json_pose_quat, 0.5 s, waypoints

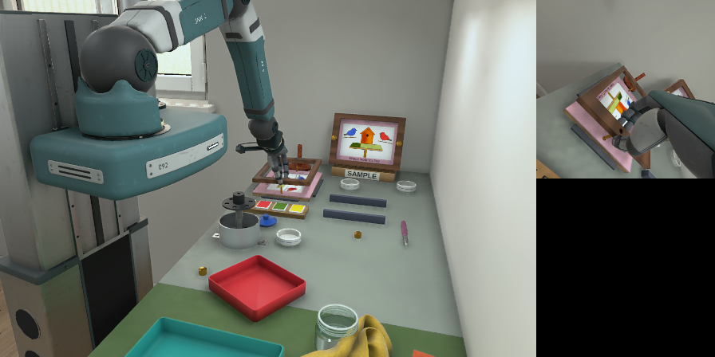R 49 627 65, 14 14 -98, -20 97 11, 18, tips 15 29 124, 23 62 125, 6 63 125. Base. Camera 575 -505 507, -43 84 -34, 89 45 0
{"arm": {"position": [0.049, 0.627, 0.065], "rotation": [0.079, -0.096, 0.990, 0.065], "gripper": 0.018, "thumb": [0.015, 0.029, 0.124], "index": [0.023, 0.062, 0.125], "middle": [0.006, 0.063, 0.125]}, "base": [0.000, 0.000, 0.000]}

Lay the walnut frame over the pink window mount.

{"arm": {"position": [0.049, 0.627, 0.052], "rotation": [0.073, -0.088, 0.992, 0.057], "gripper": 0.004, "thumb": [0.018, 0.050, 0.117], "index": [0.021, 0.050, 0.120], "middle": [0.005, 0.050, 0.119]}}
